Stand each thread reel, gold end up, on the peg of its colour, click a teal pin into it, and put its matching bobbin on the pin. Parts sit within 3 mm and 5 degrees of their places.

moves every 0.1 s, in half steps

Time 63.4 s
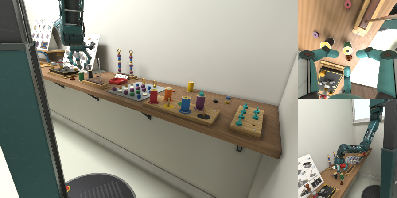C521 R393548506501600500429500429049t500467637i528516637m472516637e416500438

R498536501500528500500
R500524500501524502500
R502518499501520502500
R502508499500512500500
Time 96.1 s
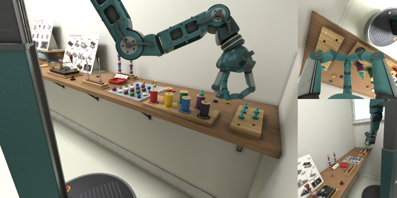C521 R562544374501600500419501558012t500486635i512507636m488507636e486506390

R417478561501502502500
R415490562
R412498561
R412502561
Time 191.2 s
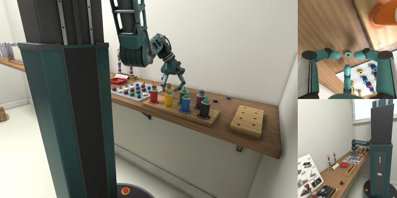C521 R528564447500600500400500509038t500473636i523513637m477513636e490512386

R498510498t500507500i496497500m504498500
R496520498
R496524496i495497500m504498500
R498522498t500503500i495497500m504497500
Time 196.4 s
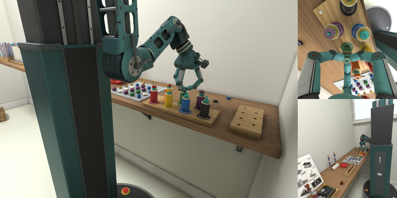C521 R537550408500600500400500504017t500482636i513508636m485508636e483517360

Rt500498500i502501500m498501500
R500498500t500498500i502501500m498501500
R500496500t500494500i507504500m495503500
R500484500t500492500i509505500m492504500
R504472502
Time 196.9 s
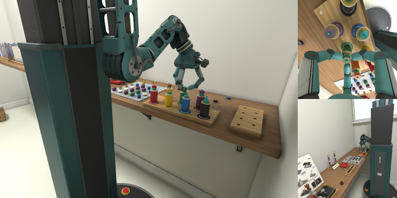C521 R537549408500600500400500504029t500476636i519511636m481511636e484517360

R521470509t500497501m495503501
R545474519m498501501
R566484528500502500500
R582496535
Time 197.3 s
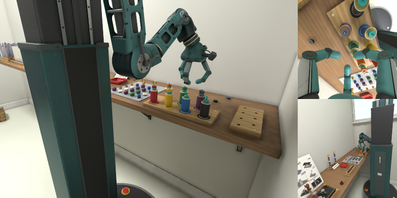C521 R546544412500600500400500504038t500473637i523513636m476514636e490516368

R592502538500502500500
R594506540500504500500
R592516538
R588530537502502498500
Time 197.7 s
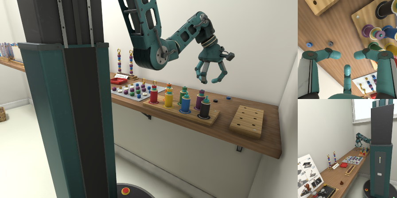C521 R565545420499600499400499507038t500473637i523513636m476514637e504511379

R574546533502502498500
R559558526
R535562514500502498500
R516558507
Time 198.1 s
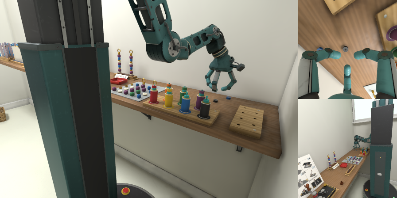C521 R578556426499600499400499508038t500473637i523513636m476514637e512507384

R504546502502502496500
R500532500
R498516500
R498506500
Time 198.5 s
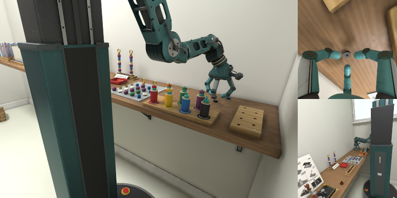C521 R579564426500600500400500509038t500473637i523513636m476514637e512507384

hold
hold
R500508500498500500500t500504500i498499501m502499500
R500518500t500506500i496498501m504497500
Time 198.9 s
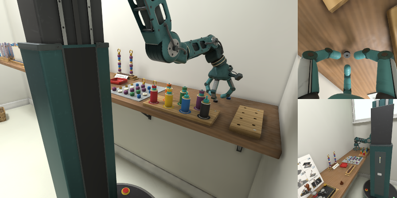C521 R579565426501600500400501509037t500474637i523513636m477513637e512507384

R502524502i496498500
R500524500t500504500i495497500m504497500
R500518500t500503500i495497500m504497500
R498512500t500503500m504497500
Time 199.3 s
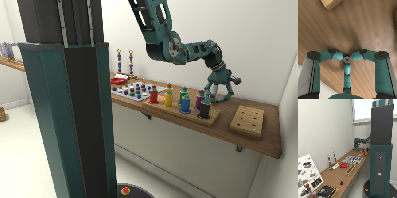C521 R579569426500600499400500509025t500480637i518510637m482511637e512507384

R500504500t500503500i495497500m504497500
Rt500504500i495497500m504497500
Rt500504500i495497500m504497500
R500498500t500500499i499499499m501500499
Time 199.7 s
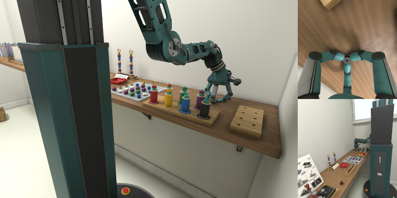C521 R579570426501600500400501509017t500483637i514508637m486508637e512507384

R500488500t500502497i495497496m504497496
R500470500t500505495i492495493m508495493
R498450496t500508495i490494492m510494493
R494434492500502500500t500507496
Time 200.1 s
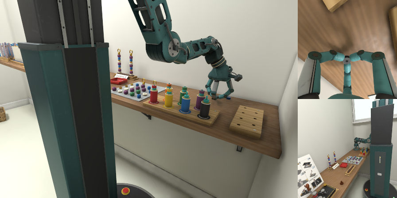C521 R579565426501600500400501509015t500483636i513507636m486508635e511507384

R489420481
R482414471
R469422452
R460434435500502502500
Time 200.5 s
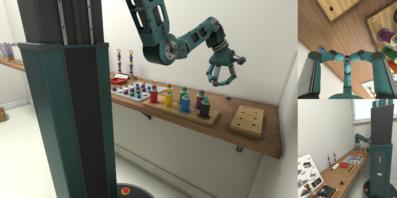C521 R576548421501600500400501510015t500483636i513507636m487508636e509509381

R453452423
R447468415
R445484411
R445494411498502502500
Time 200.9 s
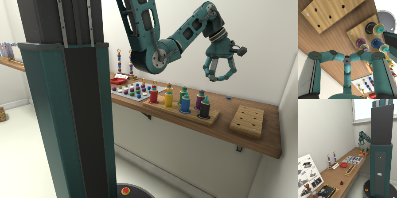C521 R564539403501600501401501511015t500483636i513507636m487508636e500514370

R445500413
R449502417
R458510429
R467516448
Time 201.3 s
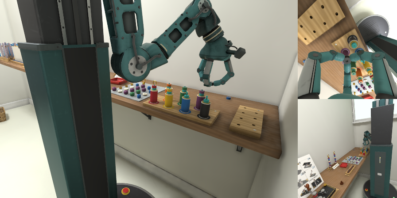C521 R554539387501600500401501512015t500483636i513507636m487508636e487517360

R482520471
R495520490
R500516498
R500510500
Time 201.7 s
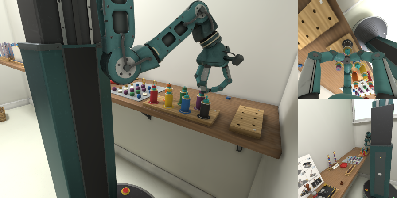C521 R551543381500600500401500511015t500483636i513507636m487508636e482518357

R500506500500502500500
hold
hold
hold
R500502500
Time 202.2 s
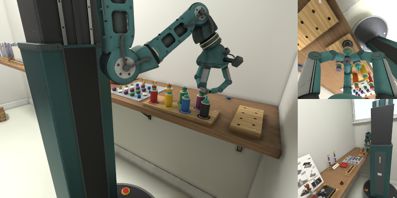C521 R551544381500600500401500512015t500483636i513507636m487508636e482518357

R498506498
R496510496
R496512496
R500512498
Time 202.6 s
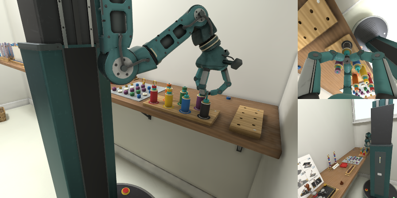C521 R551546381500600500401500512015t500483636i513507636m487508636e480518356

R500510500
R500510500
R500512500
R500512500
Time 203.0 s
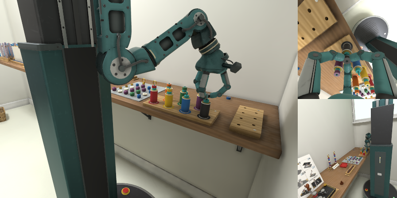C521 R551548381500600500401500512015t500483636i513507636m487508636e479518356

R500512500
R500510500
R500508500
hold
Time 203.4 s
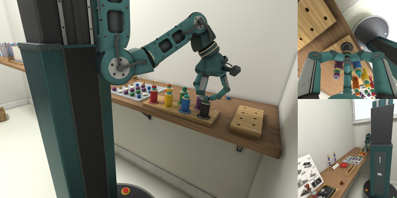C521 R551550381500600500401500512015t500483636i513507636m487508636e478518355

hold
R500502500t500504498i494496496m506496496
R500500500t500501499i498499499m502499499
Rt500499500i501500500m499500500
Rt500498500i501501500m499501500
R500500500t500498500i502501500m498501500
R500496500t500497500i502501500m498501500
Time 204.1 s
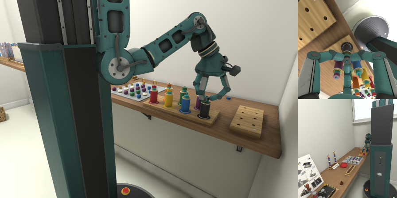C521 R551550381500600500401500512018t500482636i514508636m485508636e478518355

R500482500t500493500i507504500m494504500
R504470504t500492500i509505500m492505500
R519470523500498500500
R537476544502496500500t500497501m496502501
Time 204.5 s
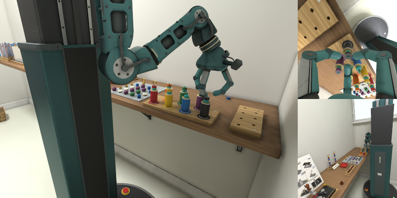C521 R552545383501600500401501512035t500473636i522513636m478513636e482518357

R554486561502496500500
R566496574502496498500
R569500580502496498500
R571500582502496498500
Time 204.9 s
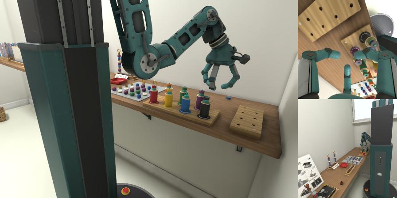C521 R565544398501600501400501509038t500472637i524514636m477513637e497515367

R571498582502496496500
R569498582504496496500
R569502580504496498500
R571506580504496498500
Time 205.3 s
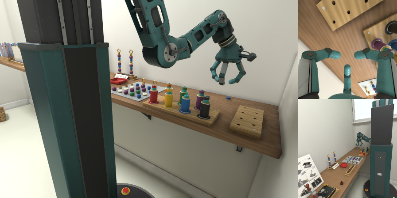C521 R580544415502600502400502506038t500472637i524514636m477513637e511509379

R571512580502496496500
R567522578502494496500
R560542570504494496500
R551558557
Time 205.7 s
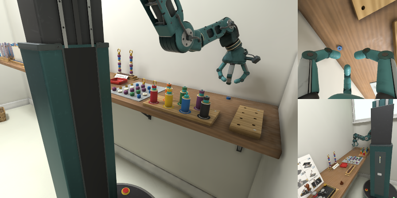C521 R593547430502600503400502502038t500472637i524514636m477513637e523499390

R532564536504498496500
R517562519
R506552506502498496500
R500536500
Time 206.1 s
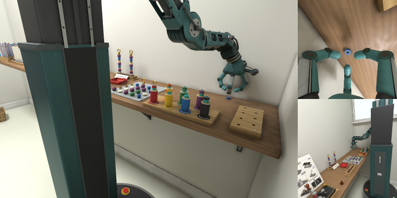C521 R599560437503600505400503501038t500472637i524514636m477513637e528493394

R498518498
R500508498
hold
hold
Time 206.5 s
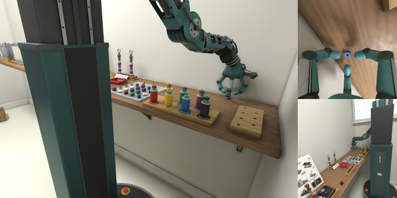C521 R599564437504600505400504500038t500472637i524514636m477513637e528493394

R500508500t500504500i498499501m503499500
R498518500500500502500t500506500i496498501m504497500
R500522500i496498500
R500522500t500504500i495497500m505497500
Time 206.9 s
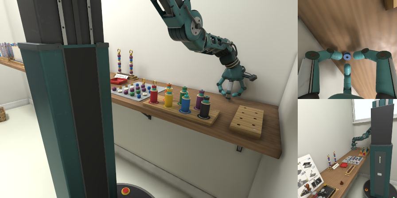C521 R599567437504600505400504500030t500477637i521512637m480512637e530491395

R500518500t500503500i495497500m505497500
R500510500t500503500i495497500
R500504498t500503500i495497500m505497500
Rt500504500i495497500m505497500
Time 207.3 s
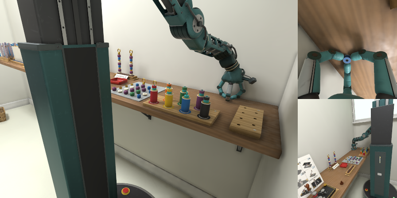C521 R599569437504600505400504500020t500481637i515509637m485509637e531490396

R500502500t500504500i496497500m505497500
R500500500t500501499i498499499m502499499
R500486500t500503497i495497496m506497495
R498470500500502500500t500506495i491495493m509495492
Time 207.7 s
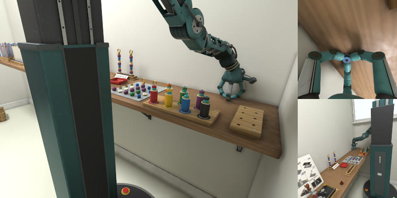C521 R599568437504600505400504500016t500482637i514508637m487508637e530491395

R496448498500504500500t500507494i490494492m510494491
R492432496500506500500t500507496m510494493
R481420487498508502500t500506496
R467414478498508504500
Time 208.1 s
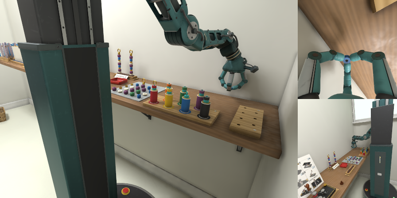C521 R597555436504600505400504505015t500483636i513508636m487507636e526496392

R452420465498508502500
R437434454498508502500
R423456445498510504500
R417472441498510504500
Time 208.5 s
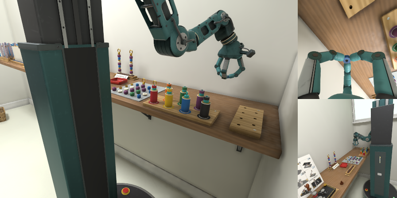C521 R587541428504600504401503510015t500483636i513508636m487507636e516504386

R416486437496510504500
R416496437496510504500
R414502437498510504500
R414502437498508504500
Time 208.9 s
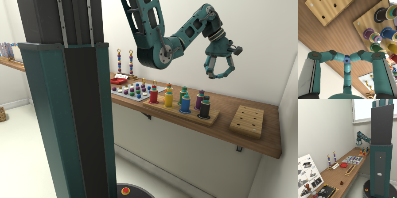C521 R566539413503600503402502518015t500483636i513508636m487507636e503512376

R414502437496510504500
R414502437496510504500
R416502439498510504500
R419502443498508502500
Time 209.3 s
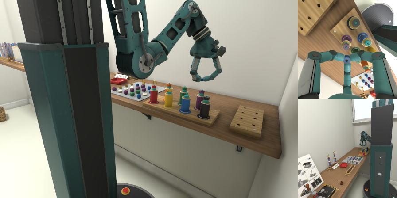C521 R550539402501600502403501524015t500483636i513508636m487507636e490517365

R433508452496508502500
R448516461
R471522478498504502500
R489522491
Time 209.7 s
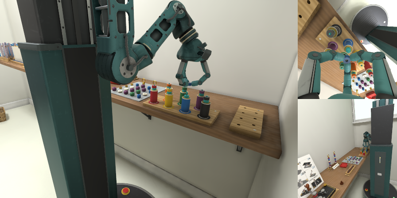C521 R537541392501600500404501528015t500483636i513508636m487507636e480518356

R498516498
R500510500500500502500
R500506500
hold
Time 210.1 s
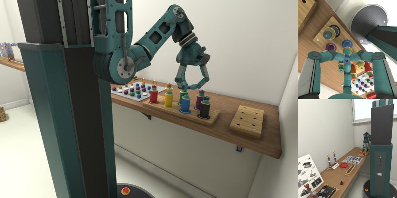C521 R536544392500600500404500529015t500483636i513508636m487507636e479518355

hold
hold
R500504500502500500500
R500508500506500498500
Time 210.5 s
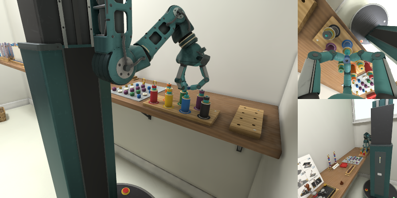C521 R536545392500600501404499529015t500483636i513508636m487507636e479518355

R498510498508500498500
R498510498t500505497
R498512500502500500500
R500512500
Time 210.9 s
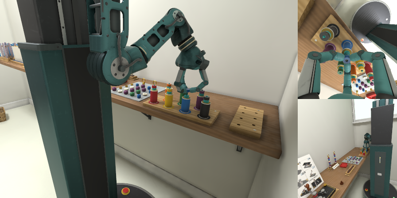C521 R536547392500600504404499529015t500483636i513508636m487507636e476517352

R502510500
R502510500
R500512500
R498512500
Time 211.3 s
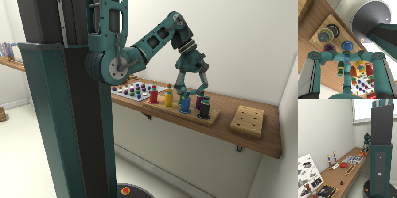C521 R536549392500600504404499529015t500483636i513508636m487507636e476517352

R500510500
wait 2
R500500500t500504498i492495494m508495494
Rt500502499i497498498m503498498
Rt500499500i501500500m499500500
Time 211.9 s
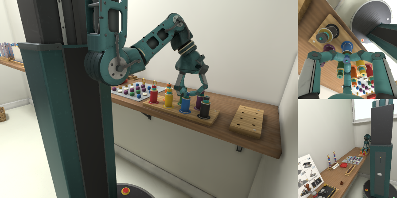C521 R536550392500600504404499529015t500483636i513508636m487507636e475517351

R500498500
Rt500498500i502501500m498501500
R500498500t500498500i502501500m498501500
R500496500500494500500t500495500i505503500m495503500
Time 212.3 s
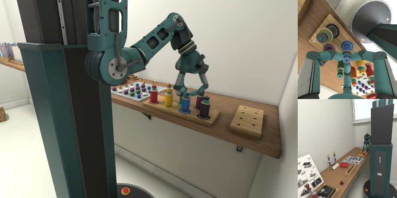C521 R536550392500600504404499529020t500480636i515509636m485509636e475517351

R500494500500486500500t500490500i510506500m490506500
R500490500500478498500t500486504i514508503m486508503
R500484500500474498500t500486509i516509510m484509510
R500476500500470498500t500486515i512507513m486508514
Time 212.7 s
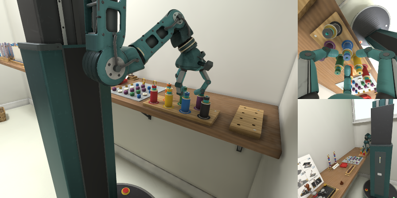C521 R536547392501600504401500512055t500464643i531518642m469518643e474517351

R500466500500466498500t500492510i509505511
R502456504498464500500t500496505
R504446508498464500500
R507432520498466500500
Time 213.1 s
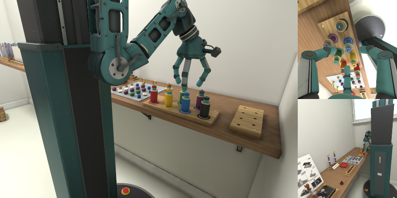C521 R536537393500600503401501486068t500458651i537522651m463521651e476517353

R512420533498470500500t500498500
R525422550498480500500
R541434557496494500500
R560456540496512502500
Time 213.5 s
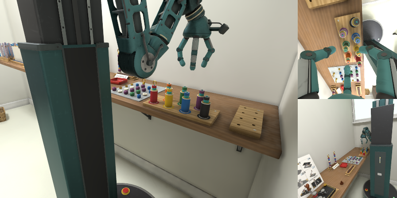C521 R543521403501600501403501475069t500457651i537521651m463521651e493516368

R569478516498524502500
R562498496500528500500
R547508489500524498500
R525512489500518498500
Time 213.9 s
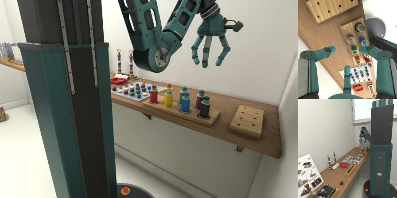C521 R555521402500600500400500494069t500457651i537521651m463521651e503513374

R510512497498514498500
R502508500
R500504500500502500500
hold
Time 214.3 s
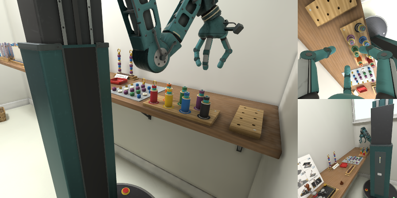C521 R556523402501600500400501498069t500457651i537521651m463521651e502513374

hold
hold
hold
hold
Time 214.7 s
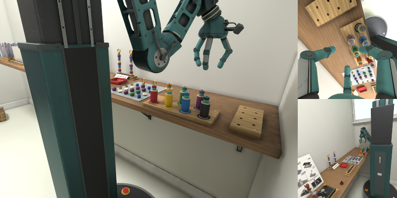C521 R556523402501600500400501498069t500457651i537521651m463521651e502513374

hold
hold
R500500500
hold
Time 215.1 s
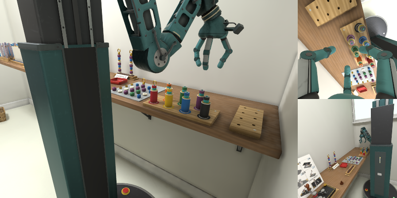C521 R556523402501600500400501498069t500457651i537521651m463521651e502513374

done
